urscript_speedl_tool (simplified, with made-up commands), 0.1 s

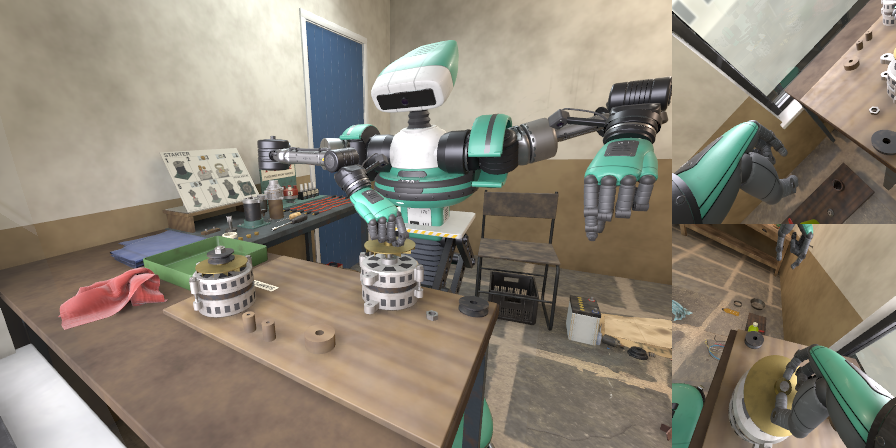R 107 233 671, 14 99 9, 55 0 -84, 10, tips 17 29 107, 19 63 108, 6 45 63, -10 42 56, -22 42 51. L 397 151 477, 1 100 0, 73 0 69, 19, tips 15 -23 124, 15 -71 125, 6 -44 74, -10 -40 66, -21 -39 60. Base. Camera 371, -1 25 97, 100 5 0

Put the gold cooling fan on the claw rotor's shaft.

right: speedl(in_tool([-0.007, 0.000, 0.030, 0.00, 0.00, 0.00]), a=5)
right: rq_move(255)
right: set_thumb([0.000, 0.000, 0.000])
right: set_index([0.000, 0.000, 0.000])
right: set_middle([0.000, 0.000, 0.000])
right: set_ring([0.000, 0.000, 0.000])
right: set_little([0.000, 0.000, 0.000])
left: speedl(in_tool([0.000, 0.000, 0.000, 0.00, 0.00, 0.00]), a=5)
left: rq_move(204)
left: set_thumb([0.000, 0.000, 0.000])
left: set_index([0.000, 0.000, 0.000])
left: set_middle([0.000, 0.000, 0.000])
left: set_ring([0.000, 0.000, 0.000])
left: set_little([0.000, 0.000, 0.000])
set_base([0.000, 0.000, 0.00])
